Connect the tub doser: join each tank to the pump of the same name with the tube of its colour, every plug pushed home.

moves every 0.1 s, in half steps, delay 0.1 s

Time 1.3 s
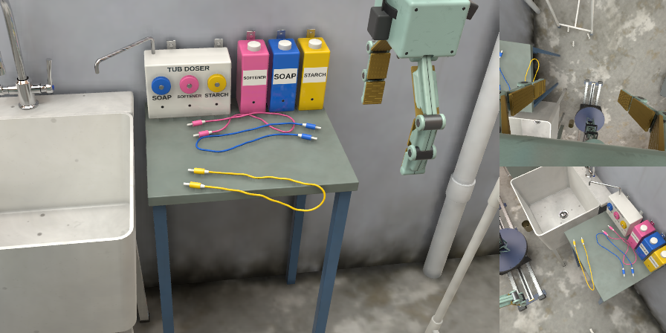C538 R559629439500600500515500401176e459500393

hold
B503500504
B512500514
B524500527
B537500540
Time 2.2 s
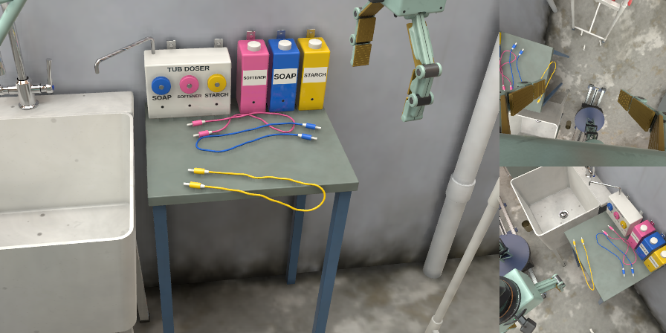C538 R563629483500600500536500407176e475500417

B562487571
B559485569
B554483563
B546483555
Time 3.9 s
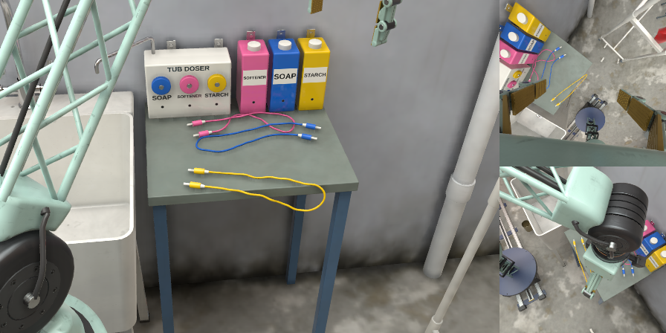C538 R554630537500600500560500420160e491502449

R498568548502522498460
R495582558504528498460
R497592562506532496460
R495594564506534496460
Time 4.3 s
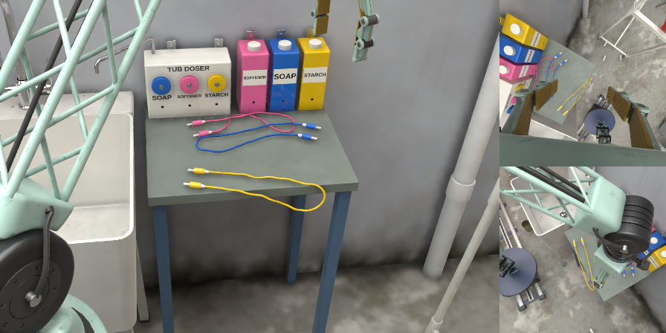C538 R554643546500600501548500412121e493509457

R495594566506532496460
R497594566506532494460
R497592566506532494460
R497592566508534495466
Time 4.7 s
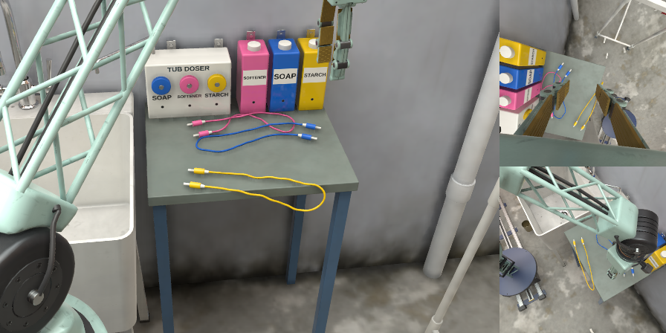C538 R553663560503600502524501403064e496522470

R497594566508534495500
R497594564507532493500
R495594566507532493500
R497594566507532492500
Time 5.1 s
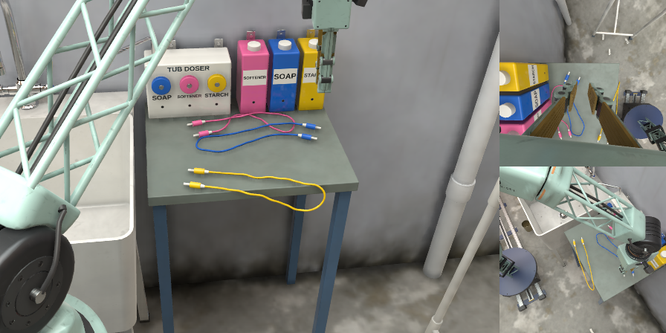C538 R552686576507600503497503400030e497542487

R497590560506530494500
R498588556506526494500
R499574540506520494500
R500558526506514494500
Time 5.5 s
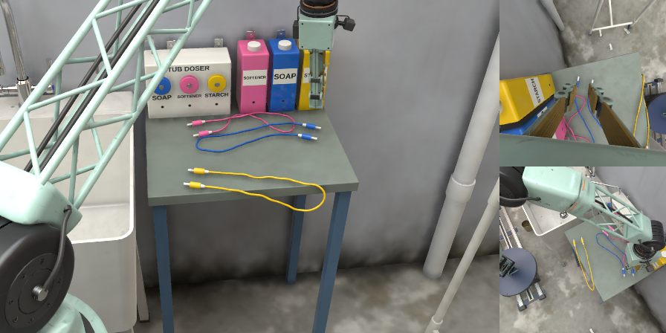C538 R551703586510600502478504403030e498556495

R501534514
R500516504
hold
hold
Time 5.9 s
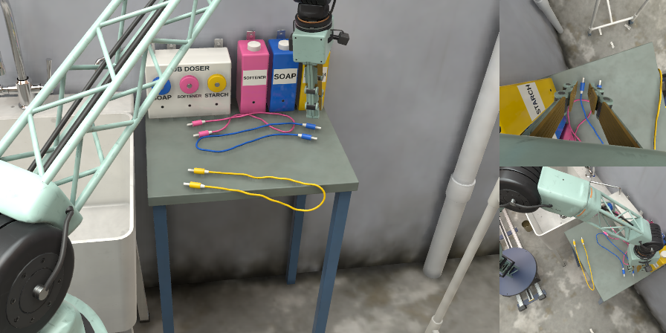C538 R551712590512599503472506404030e497563499

hold
hold
hold
R500506502500500500492
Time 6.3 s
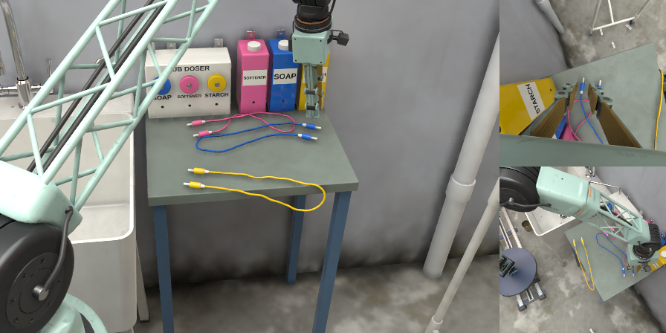C538 R551711590512599504472507404030e497562498

R498512504
R492530505
R487542507500502500500
R487550509
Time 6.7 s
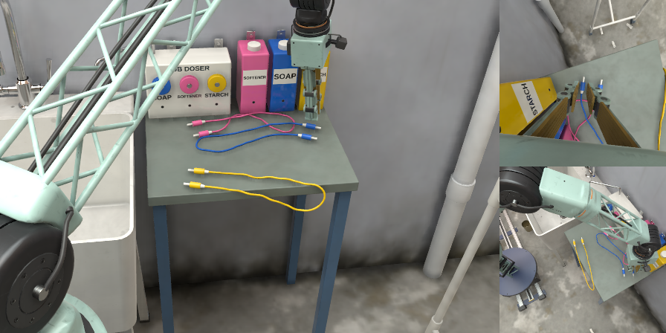C538 R550716591512599504472507404022e497564500

R487546507500500500500
R492532505
R496516502
R498506500
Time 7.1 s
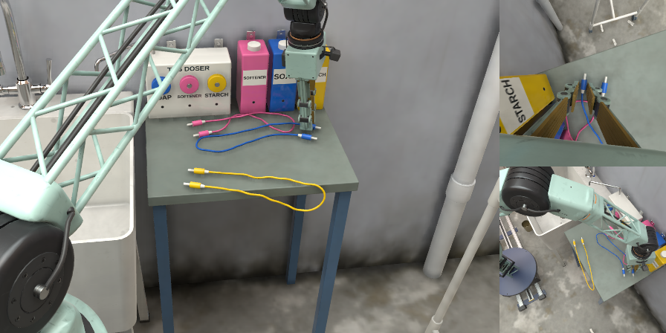C538 R548724592512599503471506404022e497571503

hold
hold
R500502500500500500478
hold
hold
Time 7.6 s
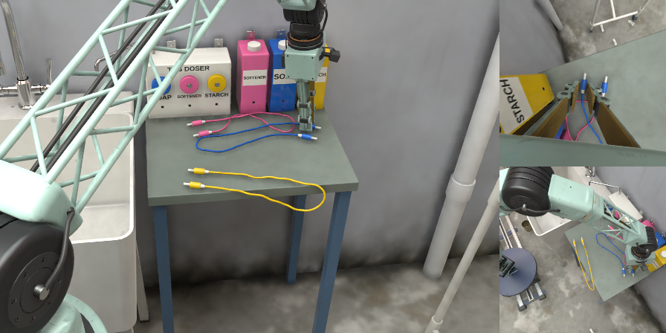C538 R548724592512599503471507404019e497571503

hold
hold
hold
R500496500
R500490500
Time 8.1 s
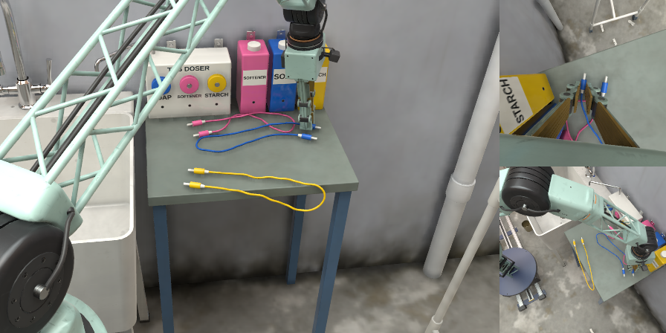C538 R548724592512599503471507404013e497571503

R500474500500498500500
R498462500500494500500
R496454500498482500500
R494458502498472502500
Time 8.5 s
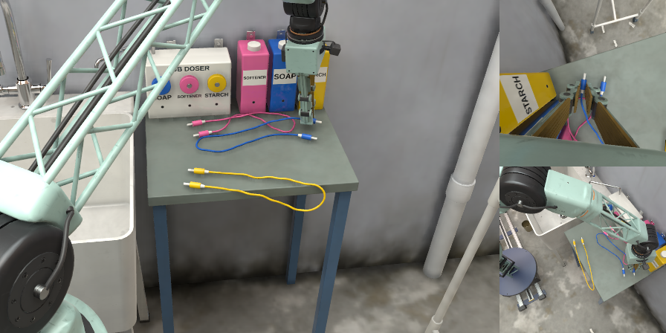C538 R547718592512599504475507403013e496568502

R490474501496460502500
R488488503498450502500
R486496503498444500500
R488498503498442500500
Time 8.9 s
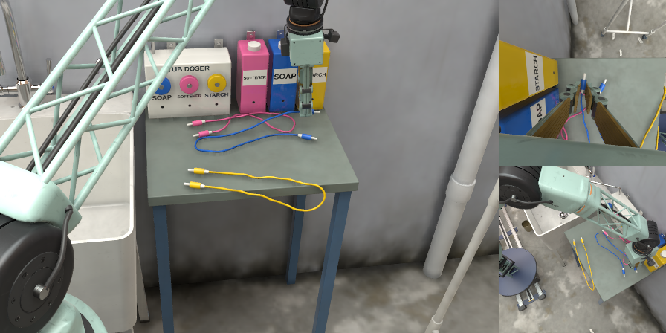C538 R545713593510599506507505400013e495563500

R486500503498442500500
R486500503498442502500
R486500503500442502500
R488500501500442500500
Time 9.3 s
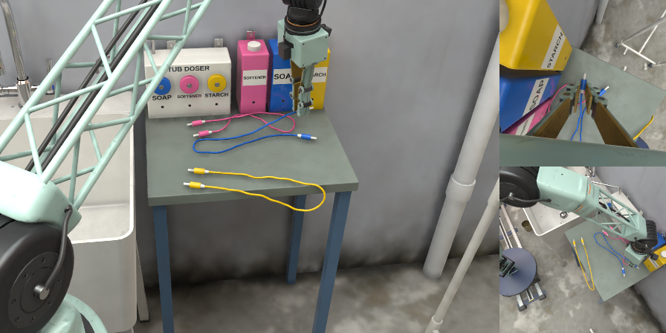C538 R542713593507599508549504413013e495561499

R488502501498442500500
R486500503498444500500
R486500503498444500500
R486500503500442500500
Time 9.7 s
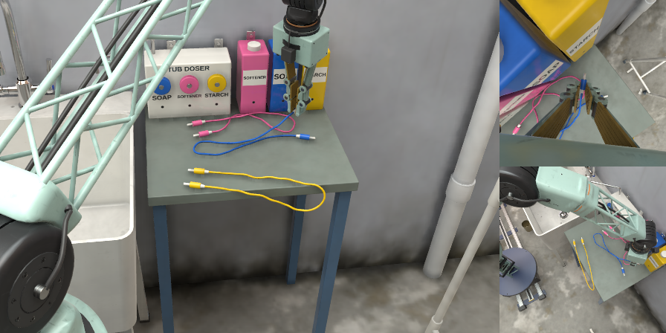C538 R539713594504599510581502441013e495560499

R488500503500442498500
R488500503500442498500
R486504501500444498500
R488508501500446500500
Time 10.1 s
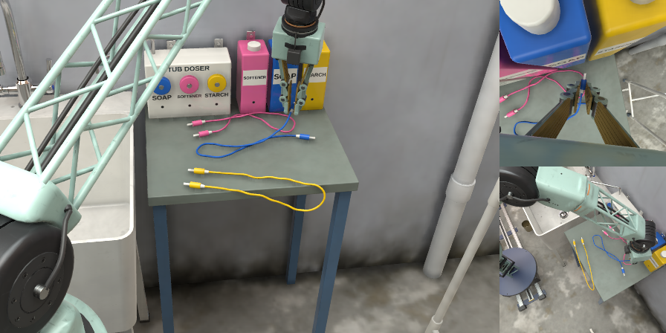C538 R536714594501599511599501486013e494560499

R490512505500454500500
R491512509500464500500
R493510511500478500500
R495506512500488500500
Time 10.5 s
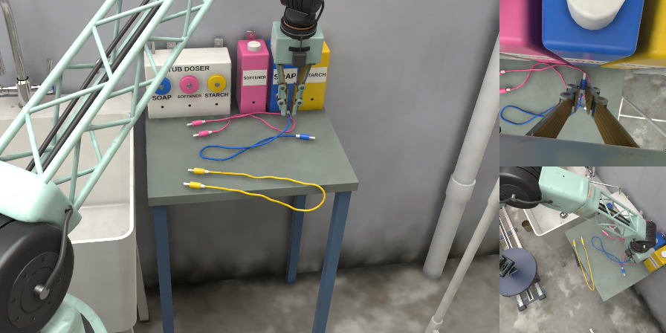C538 R534716596498599510599500514013e495564500

R497502510
R497500508
R498500504502500498500
hold
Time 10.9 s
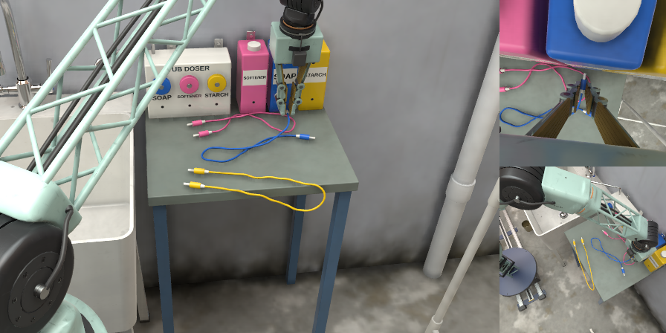C538 R534716598498599510599500516013e494565501

hold
hold
hold
R500498506
R499500512
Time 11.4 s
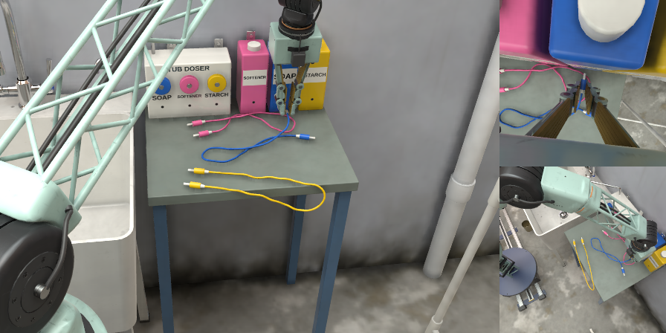C538 R534716598499599511599500516013e494564501

R499500514
R497502514
R497500514
R499500512
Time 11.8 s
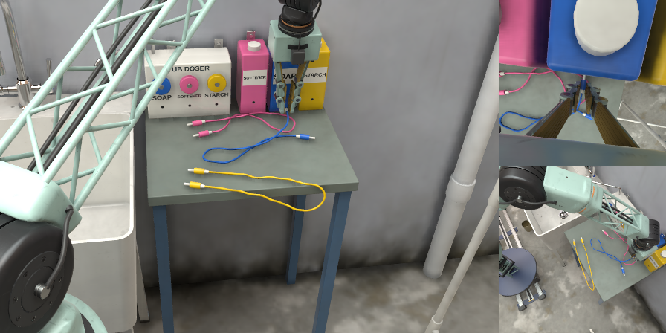C538 R533716601499599510599500516013e493567502

R499500508
hold
hold
R502500502500500500500
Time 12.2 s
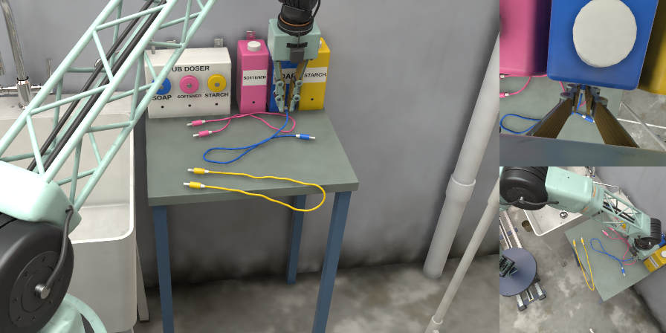C538 R533716602499599510599500516013e493568503

hold
hold
R499500508
R499500512
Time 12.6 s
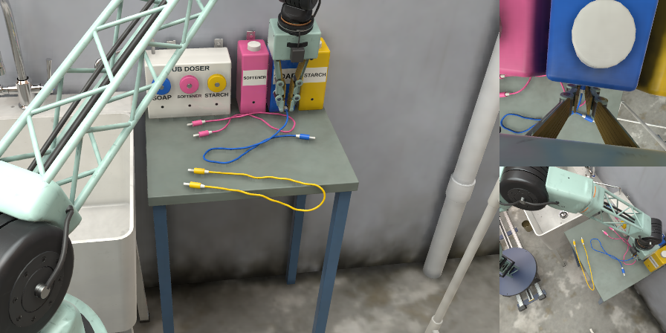C538 R533716602498599510599500516013e493568503

R499500518
R499500518
R498500520
R498500520
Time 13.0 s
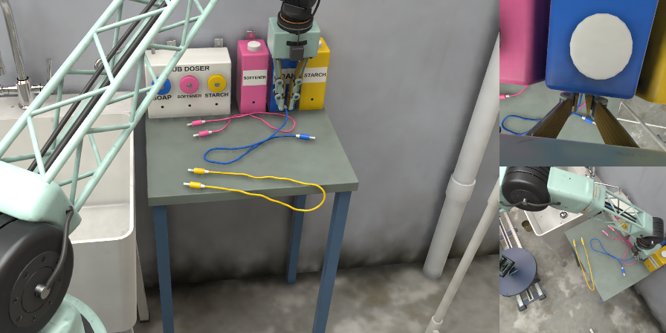C538 R533716604498600509599500516013e493570504

hold
R499500512
R500500506
R502500500
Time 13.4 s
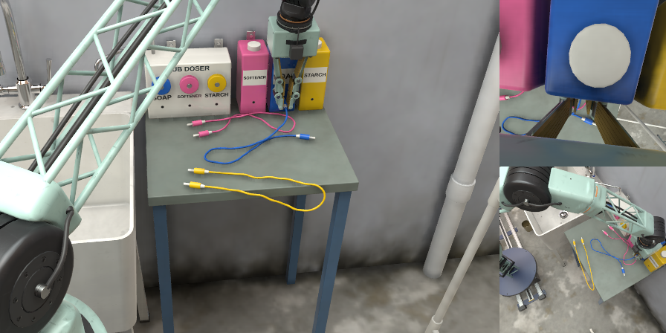C538 R533716604499600509599500516013e493571504

R502500498
hold
hold
R500500500500500500516
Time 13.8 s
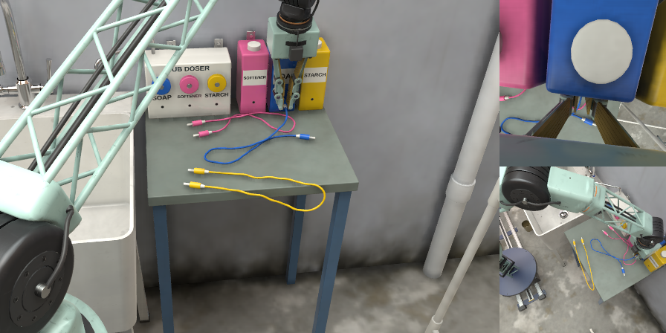C538 R533716604499599510599500516013e493570504

hold
R500500502
hold
hold
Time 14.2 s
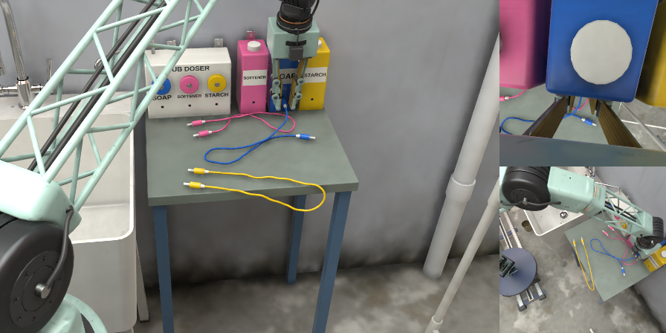C538 R533716605499599510599500516029e493570504

hold
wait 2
R500496500
R500488498
R496474496500498500500
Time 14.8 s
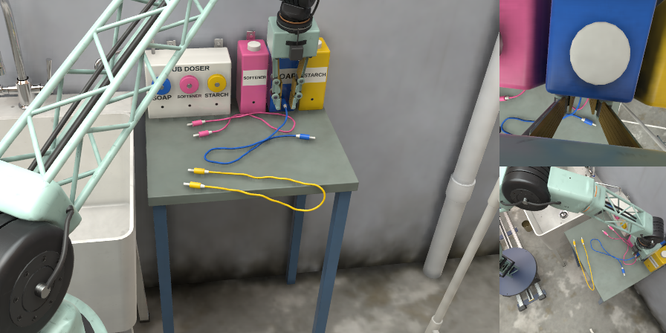C538 R533715604499599510599500516029e493569504

R492460495500494500500
R483452491500484498500
R469454484498472496500
R454468478499460492500
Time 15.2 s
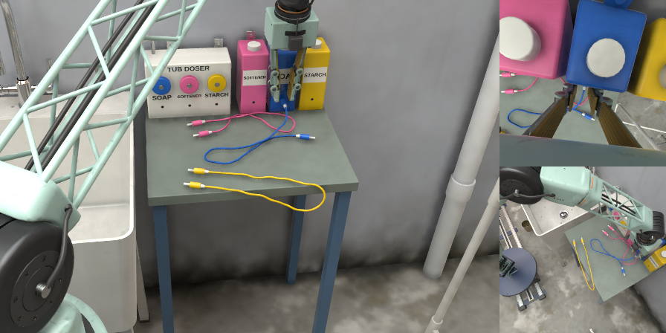C538 R529706602499599511596498527029e490560501

R442482477499452490500
R436494475499446490500
R438498475501446490500
R436500475501446492500
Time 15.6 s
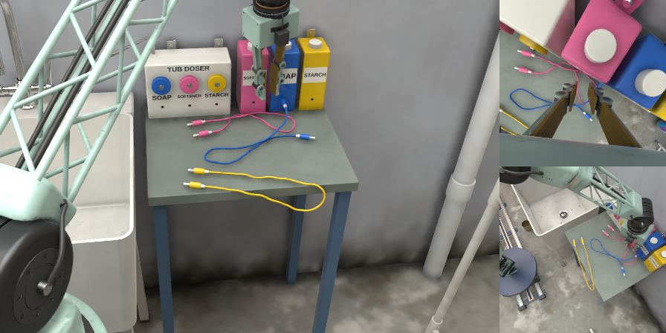C538 R516704597503599513579490561029e481549498

R436498477503446492500
R436498477503446492500
R436498477505446492500
R435500479504446494500
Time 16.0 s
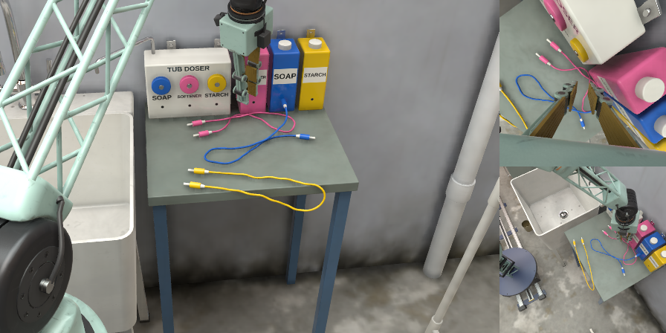C538 R504704593504599517551484584029e474542496

R435500479504446496500
R435500481506446496500
R435500483506446498500
R437502483506448498500
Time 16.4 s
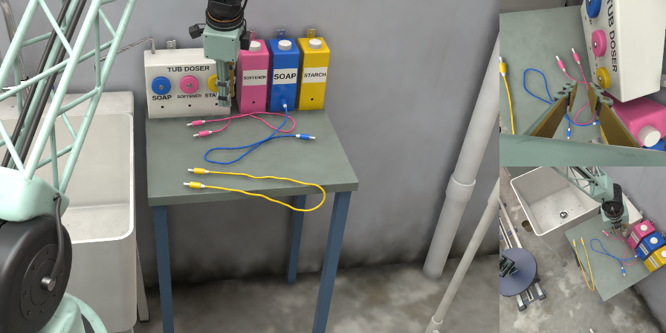C538 R490704589501597523513477597029e468535494

R441506485508452501500
R447512486508456503500
R451520486506458502500
R459530491506464502500
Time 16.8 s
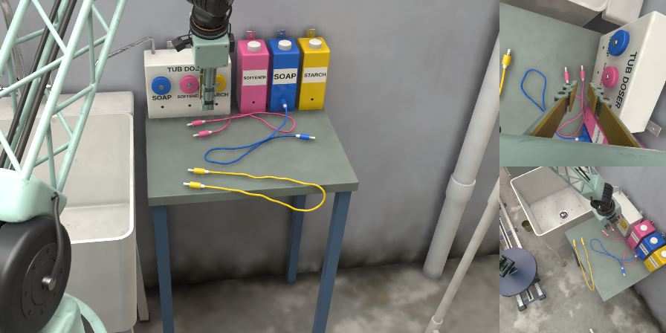C538 R478705586494596528478472593029e464531492

R468532493504474502500
R482524499502484504500
R492516499
R498508500
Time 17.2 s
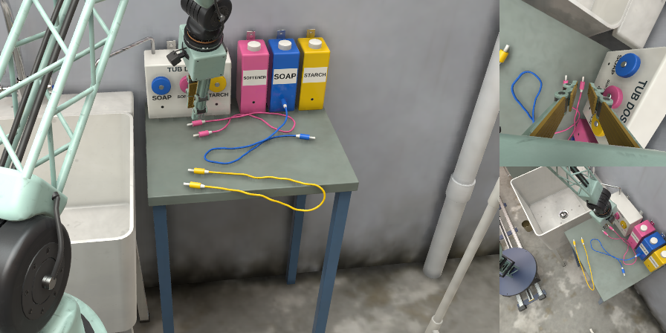C538 R472712585489595528463470588029e464534494

hold
hold
hold
hold
hold
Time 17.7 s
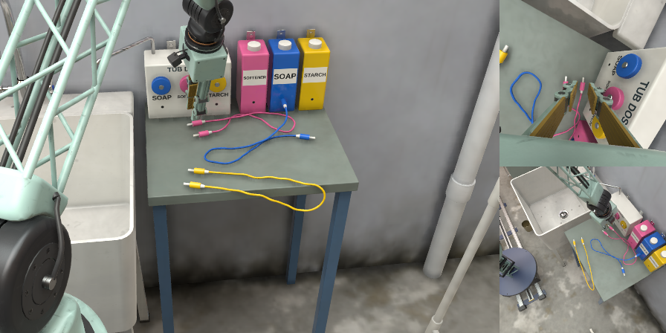C538 R472712585488595528463469588029e465535495

R502504502500500500492
R504510504
R507526513
R511538519
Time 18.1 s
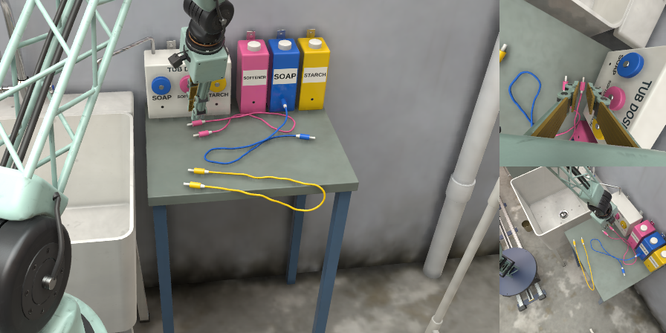C538 R472715586488595528463469588021e465538496

R514546523502500500500
R512544521
R509528515
R505516508
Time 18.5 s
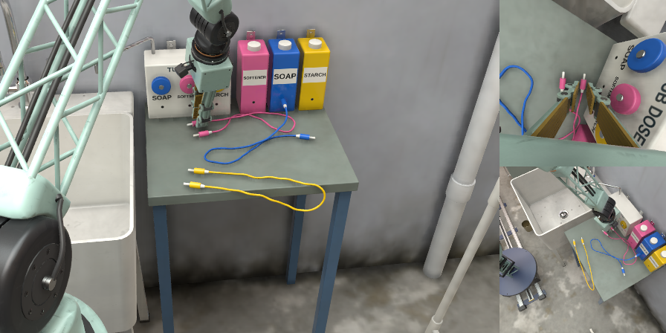C538 R475724590487595528463469588021e468546501

hold
R500504502502500498478
hold
R500502502500500500500
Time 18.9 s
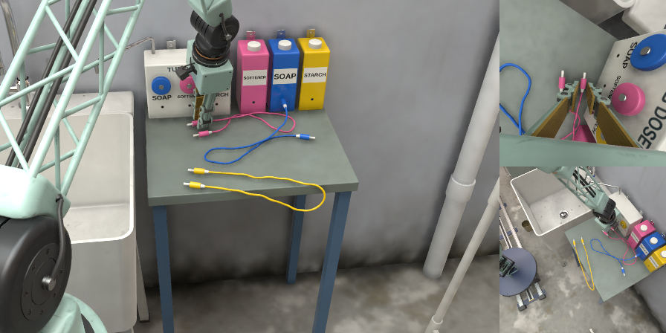C538 R475724590488595529463469587021e468546501

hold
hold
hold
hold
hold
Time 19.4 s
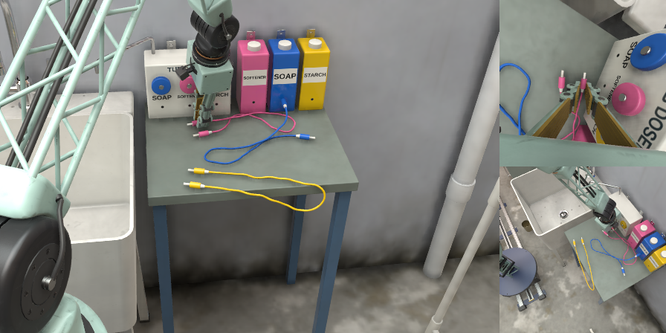C538 R475724590488595529463469588013e468546501

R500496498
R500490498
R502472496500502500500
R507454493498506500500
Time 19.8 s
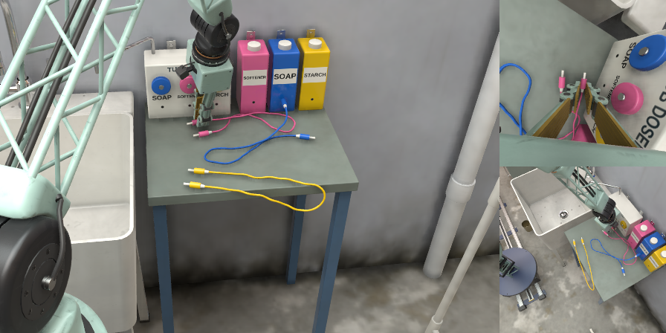C538 R475721590488595529464469588013e467544500

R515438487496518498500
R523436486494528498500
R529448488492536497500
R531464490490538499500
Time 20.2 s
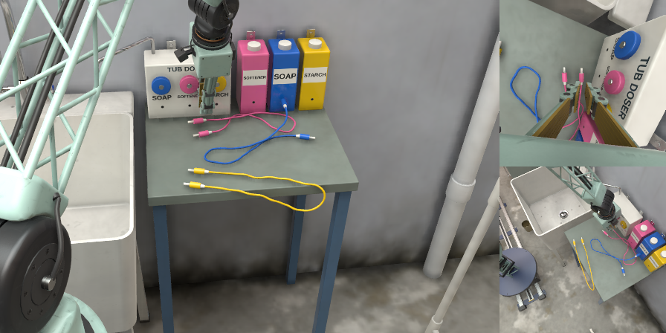C538 R480708587494596529480471594002e466534494

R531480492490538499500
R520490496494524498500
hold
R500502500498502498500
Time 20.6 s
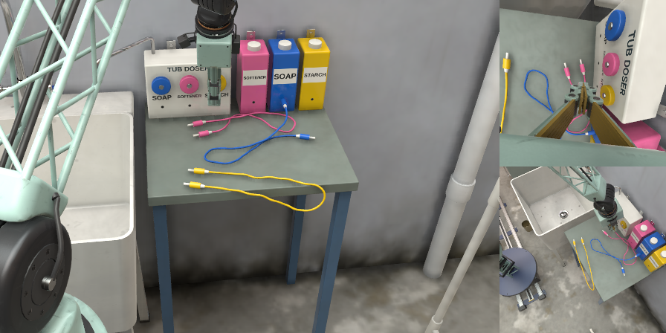C538 R484706586499597525497475597000e465533493

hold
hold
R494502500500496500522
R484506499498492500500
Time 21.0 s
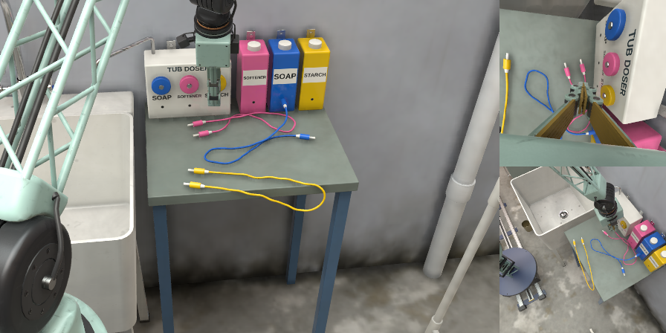C538 R484706586499597525497475597000e465533493

R464514495496480500500
R446522492496472500530
R444524492496470500500
R454524492496476500500
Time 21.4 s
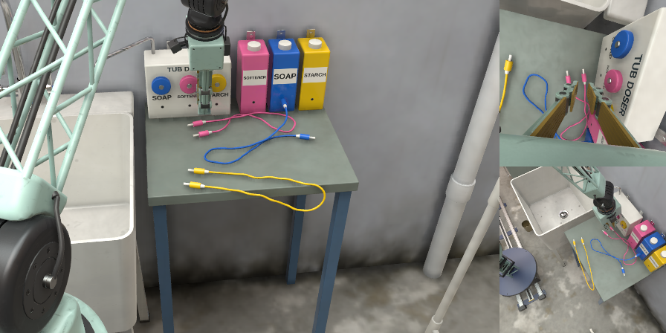C538 R475709585496597522482477596030e462534494

R474518496496486500500
R490510499
R498502500500498502500
hold
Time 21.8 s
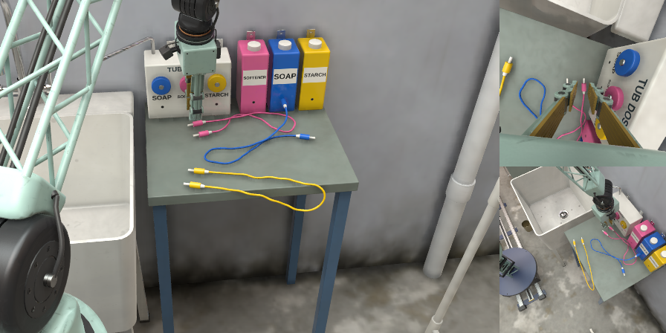C538 R471712585495598520473480594030e460536497

hold
hold
hold
R502504504500500500492
R503512508500498500500
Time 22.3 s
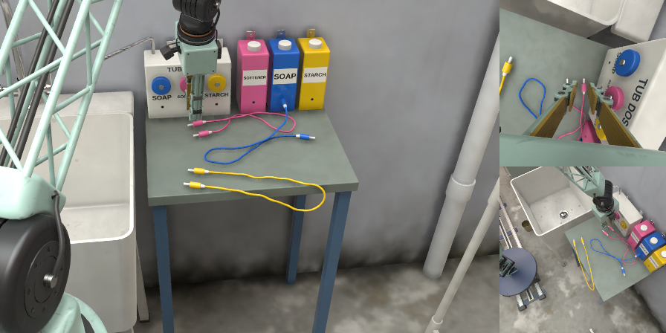C538 R471712585494598520473479594030e460537497

R509526515498496500500
R514538521498494500500
R516548523498494500500
R516546521
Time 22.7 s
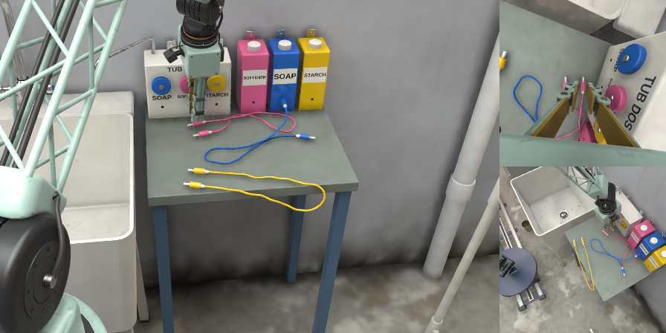C538 R472717587494598518471481594022e461542500

R513532511
R508516505502500498500
hold
R500504502
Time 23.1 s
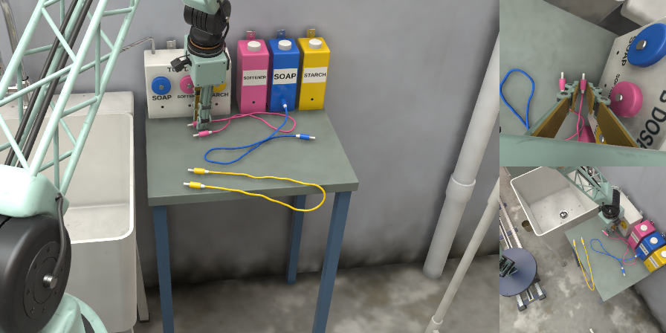C538 R475724590494598517469481593022e464549504

hold
R500502500500500500478
hold
hold
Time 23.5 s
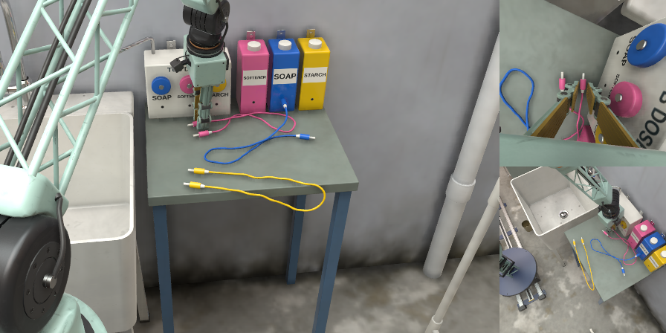C538 R475724590494598518469481593018e463549504

hold
R500502500
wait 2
R500498500
R500490498
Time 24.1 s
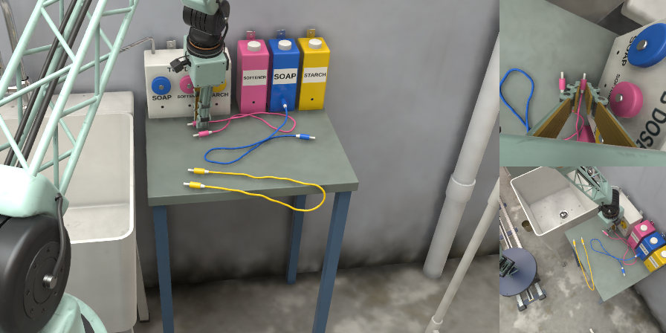C538 R475724590494598518469481593013e463549504

R502470496500502500500
R507452493500506500500
R515438489498516500500
R525436488496528500500
